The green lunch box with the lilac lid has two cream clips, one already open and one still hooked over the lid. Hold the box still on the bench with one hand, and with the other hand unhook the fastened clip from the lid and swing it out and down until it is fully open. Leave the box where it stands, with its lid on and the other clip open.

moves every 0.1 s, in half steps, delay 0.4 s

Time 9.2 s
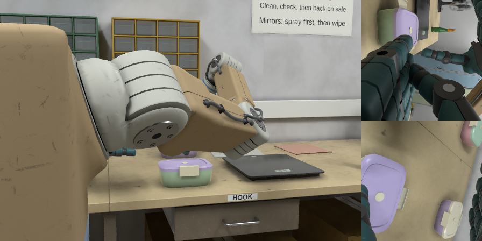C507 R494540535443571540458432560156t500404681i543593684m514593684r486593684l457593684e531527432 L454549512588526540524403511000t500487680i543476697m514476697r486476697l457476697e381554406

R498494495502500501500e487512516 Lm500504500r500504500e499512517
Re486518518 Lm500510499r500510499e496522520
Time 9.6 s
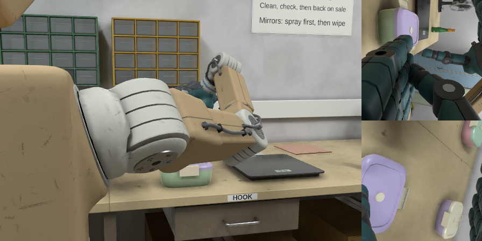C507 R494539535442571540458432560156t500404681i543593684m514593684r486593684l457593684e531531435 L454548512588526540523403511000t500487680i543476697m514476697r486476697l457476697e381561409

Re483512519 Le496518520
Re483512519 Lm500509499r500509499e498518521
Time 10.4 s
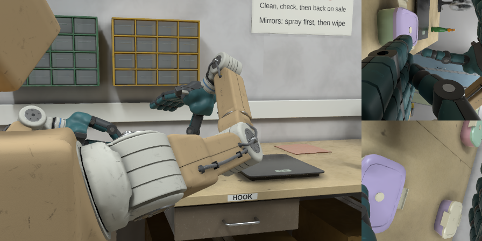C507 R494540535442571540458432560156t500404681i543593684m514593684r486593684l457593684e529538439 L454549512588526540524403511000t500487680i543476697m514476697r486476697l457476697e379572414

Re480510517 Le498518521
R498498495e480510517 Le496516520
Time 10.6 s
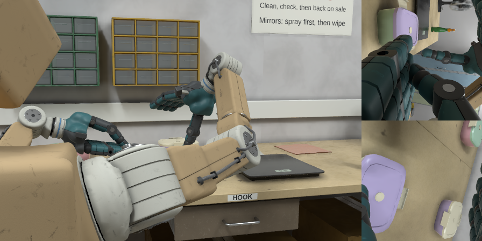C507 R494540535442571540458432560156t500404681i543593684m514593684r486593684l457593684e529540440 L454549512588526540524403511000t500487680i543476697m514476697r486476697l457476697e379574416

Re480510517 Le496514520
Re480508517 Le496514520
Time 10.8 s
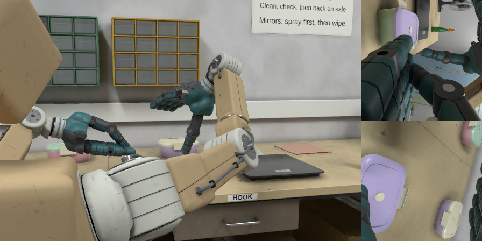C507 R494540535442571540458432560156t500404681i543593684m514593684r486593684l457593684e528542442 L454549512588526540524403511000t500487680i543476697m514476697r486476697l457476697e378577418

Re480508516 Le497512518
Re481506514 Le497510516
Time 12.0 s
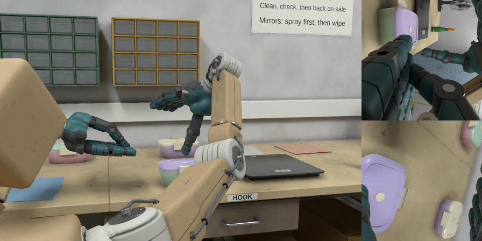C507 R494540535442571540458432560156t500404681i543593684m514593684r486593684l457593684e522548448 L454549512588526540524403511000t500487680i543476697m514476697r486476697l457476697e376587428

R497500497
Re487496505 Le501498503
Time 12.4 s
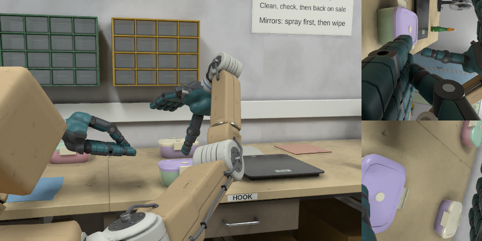C507 R494540535442571540458432560156t500404681i543593684m514593684r486593684l457593684e522549448 L454549512588526540524403511000t500487680i543476697m514476697r486476697l457476697e376588429

hold
hold
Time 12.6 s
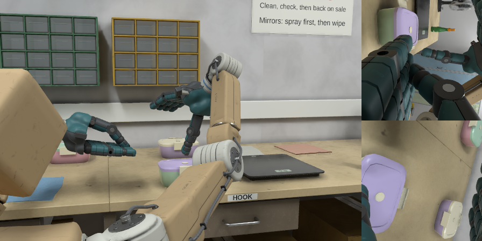C507 R494540535442571540458432560156t500404681i543593684m514593684r486593684l457593684e521549448 L454549512588526540524403511000t500487680i543476697m514476697r486476697l457476697e376589429

hold
R496504500 L509504504502502494500
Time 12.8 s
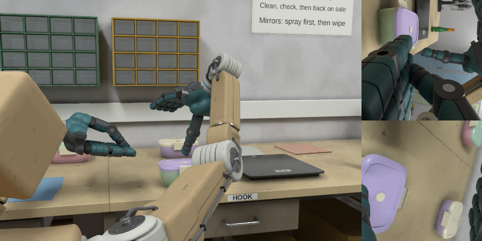C507 R494540535442571540458432560156t500404681i543593684m514593684r486593684l457593684e521549448 L454549512588526540524403511000t500487680i543476697m514476697r486476697l457476697e376589430

R494510504 L521510511504504491500
R494514508 L533518520505508487500
R494512508 L541520526507510483500t500473479
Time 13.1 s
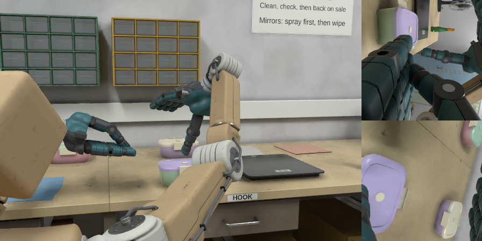C507 R494540535442571540458432560156t500404681i543593684m514593684r486593684l457593684e521549448 L454549512588526540524403511000t500487680i543476697m514476697r486476697l457476697e376589430

R495510507 L548524529506510481500
R495510507 L551524528505508483500
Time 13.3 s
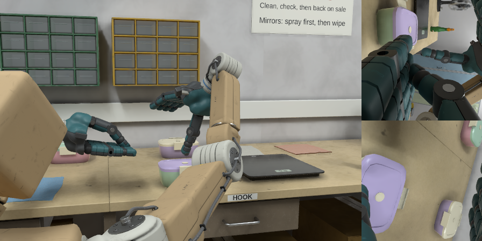C507 R494541536442571541458432560156t500404681i543593684m514593684r486593684l457593684e521549449 L454549512588524540522403510000t500487680i543476697m514476697r486476697l457476697e376589429

R495512507499502502500 L547524527505506487500
R492512508 L541524522505504489500
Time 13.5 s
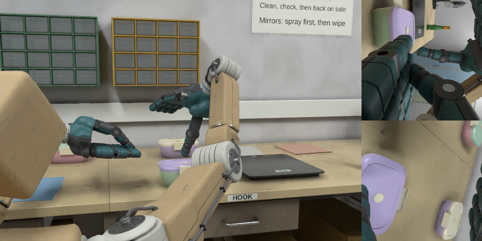C507 R493542537442571541458432560156t500404681i543593684m514593684r486593684l457593684e520550449 L458551515591520537518402508000t500487680i543476697m514476697r486476697l457476697e378590429

R493510506500500500500 L529520514
R493510506 L521516507501500498500
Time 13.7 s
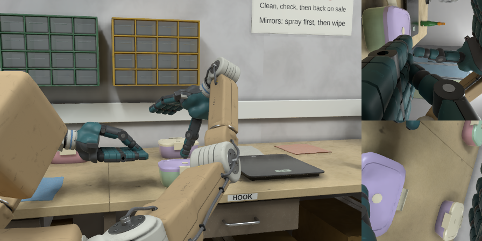C507 R493544538442571540458432560156t500404681i543593684m514593684r486593684l457593684e520550449 L464554518593513534512401505000t500487680i543476697m514476697r486476697l457476697e380589429

R493510506 L517516501
R495512507 L516522498
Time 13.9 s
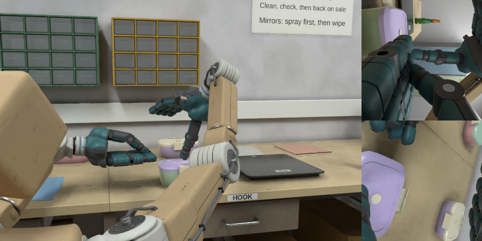C507 R493545540442571540458432560156t500404681i543593684m514593684r486593684l457593684e519550450 L469557522595507531507400503000t500487680i543476697m514476697r486476697l457476697e383587429

R497514503 L510522498
R497516497 L504520495
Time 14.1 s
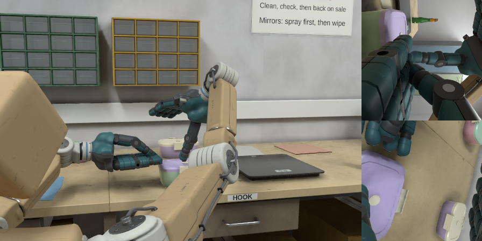C507 R492547541442571540458432560156t500404681i543593684m514593684r486593684l457593684e519551450 L473560524595504530504400502000t500487680i543476697m514476697r486476697l457476697e386585429

R499516493 L501522492m500508499r500508499
R498518495 L501528494
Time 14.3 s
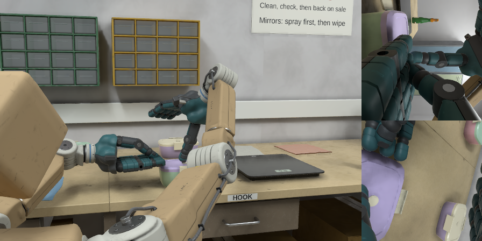C507 R492548542442571540458432560156t500404681i543593684m514593684r486593684l457593684e518551450 L475562525595504530504400502000t500487680i543476697m514476697r486476697l457476697e387583429

L501528494
Rt500496498
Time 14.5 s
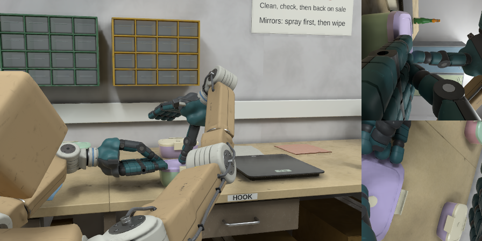C507 R491550543442571540458432560156t500404681i543593684m514593684r486593684l457593684e518551451 L476564526595504530504400501000t500487680i543476697m514476697r486476697l457476697e388583429

R497516503t500494497 Lm500506499r500506499
Rt500493497
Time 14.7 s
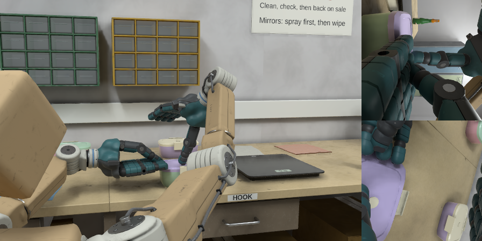C507 R491551543443571541458432560156t500406681i543593684m514593684r486593684l457593684e518553450 L476564526595503531503400501000t500488680i543478697m514477697r486478697l457478697e388584429

Rt500491496 Lm500506499r500506499
Li500506499m500503500r500503500
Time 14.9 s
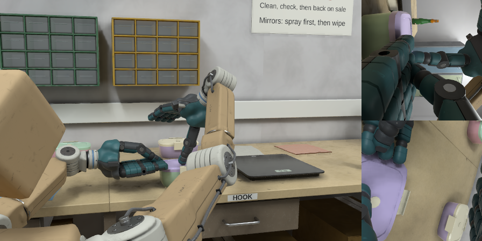C507 R492551542443572540457433560156t500408682i543593684m514593684r486593684l457593684e518552451 L476565525595502531502400500000t500489681i543479697m514479697r486479697l457479697e388584429

Rt500490495 Lm500505499r500505499
R499510497t500489495
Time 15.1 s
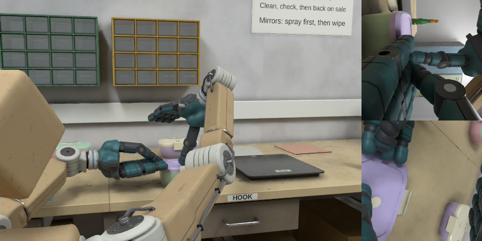C507 R492551542444573539456433560156t500409683i543593684m514593684r486593684l457593684e517552451 L476565525595502531502400500000t500489681i543479697m514479697r486479697l457479697e388584429

R501506492t500489494 Lm500503500r500503500
R503506488t500488494 Lm500506499r500506499
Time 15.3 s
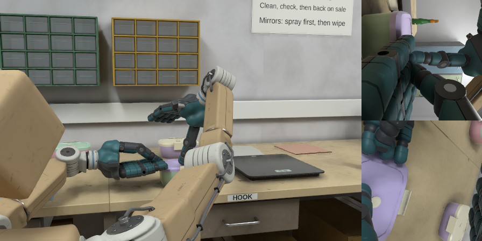C507 R491551542444573539456434560156t500408683i543593684m514593684r486593684l457593684e517551451 L476565525595502531502400500000t500489681i543480697m514480697r486480697l457480697e388584429

R503506482t500488493
R503506482 L500524496m500504499r500504499
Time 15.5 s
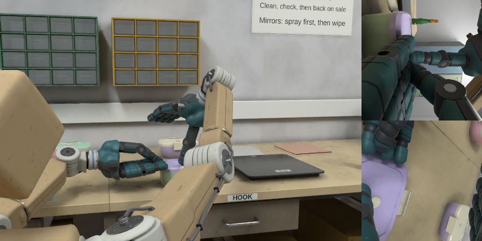C507 R491551542444573539456434560156t500408682i543593684m514593684r486593684l457593684e517551451 L476565525595502531502400500000t500489681i543480697m514479697r486480697l457480697e388584429

R503508482t500489494 Lm500505499r500505499
R503508482 Lm500506499r500506499
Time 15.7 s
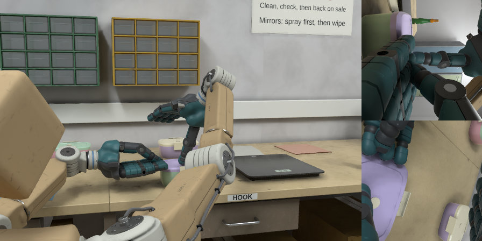C507 R491551542443572539456433560156t500407682i543593684m514593684r486593684l457593684e517552451 L476565525595502531502400500000t500489681i543479697m514479697r486479697l457479697e388584429

R503508484 Lm500505499r500505499
R500510489
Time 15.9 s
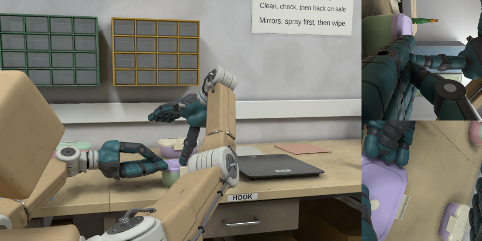C507 R492551540443572540457433560156t500404680i543593684m514593684r486593684l457593684e520555450 L477565525595502531502400501000t500489681i543480697m514480697r486480696l457480697e389584429

Rt500493496
Lt500471479
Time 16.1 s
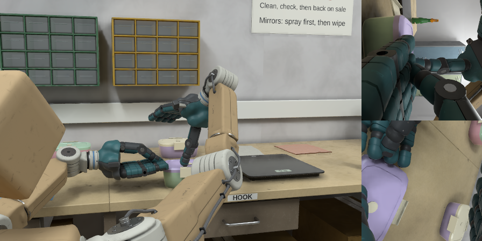C507 R492551538443572540457433560156t500402680i543593684m514593684r486593684l457593684e521555450 L477565525595502530502400501000t500489681i543479696m514479696r486480696l457479696e389584429

Rt500494497 Lm500504499r500504499
hold
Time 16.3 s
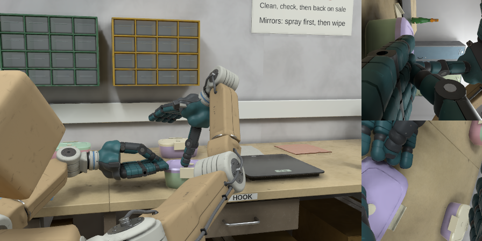C507 R493550537443572540457433560156t500401679i543593684m514593684r486593684l457593684e523557449 L477565525595502530502400501000t500489681i543479696m514479696r486480696l457479696e389584429

R497510501t500494497 L496516500
R497512503t500495497 L496512500m500503500r500503500
R494512504 L493510497t500471479m500503500r500503500
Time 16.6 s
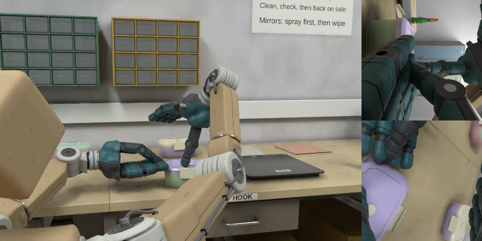C507 R493550537443572540457433561156t500402679i543593684m514593684r486593684l457593684e523557449 L477565525595502530501400501000t500489681i543479696m514479696r486480696l457479696e389584429

R490512504 L490510493
R486512507t500496497 L486512492t500471479m500505499r500505499
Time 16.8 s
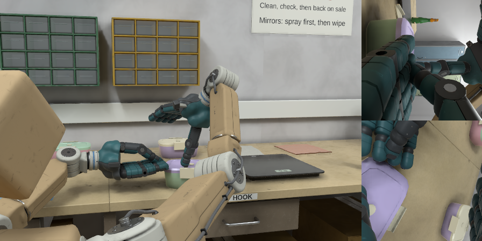C507 R493551537443572540457433561156t500402680i543593684m514593684r486593684l457593684e523557449 L477565525595502530502400501000t500489680i543479696m514479696r486479696l457479696e389584429

R483512508 L484512491m500508499r500507499
R483512508t500498499 L482512490
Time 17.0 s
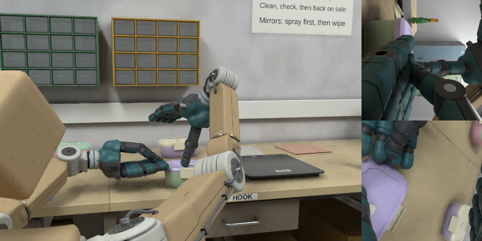C507 R493551537443572539457433561156t500402680i543593684m514593684r486593684l457593684e522556449 L477565526595502530502400501000t500489680i543478697m514478697r486478697l457478697e389583429

R483512510t500500501 L487508490m500505499r500505499
R481510509t500502502 L489508491m500509499r500509499
